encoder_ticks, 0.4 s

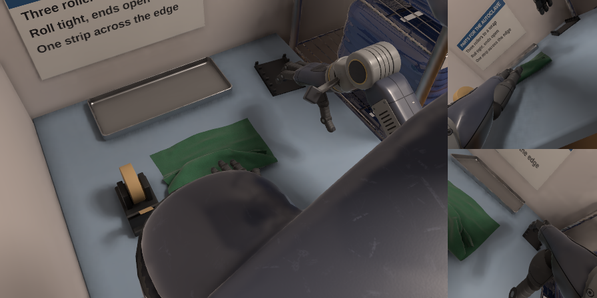R joints 0 8 -2 110 4 -77 -4, 483 -169 939, 7 1 -100, 99 13 7, 96, tips 15 -37 106, 21 130 107, 4 131 108, -13 130 104, -31 124 84. L joints -27 -17 -23 96 -70 -52 82, 376 29 828, 44 2 -90, -90 -3 -44, 29, tips 55 -104 74, 27 -143 97, 4 -153 102, -18 -145 98, -40 -123 85. Torso joints 660. Base. Camera -54 265 1643, 57 -25 -78, -44 -90 -3
2046,2139,2023,3300,2089,1170,1998,96,15,-37,106,21,130,107,4,131,108,-13,130,104,-31,124,84,1741,1852,1785,3136,1246,1455,2977,29,55,-104,74,27,-143,97,4,-153,102,-18,-145,98,-40,-123,85,660,0,0,2048

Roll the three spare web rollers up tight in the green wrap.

2047,2140,2023,3298,2090,1170,1998,96,15,-37,105,21,130,107,4,131,108,-13,130,104,-31,125,84,1746,1862,1825,3088,1233,1534,2996,29,55,-104,74,27,-143,97,5,-153,103,-18,-145,97,-40,-122,86,660,0,0,2048
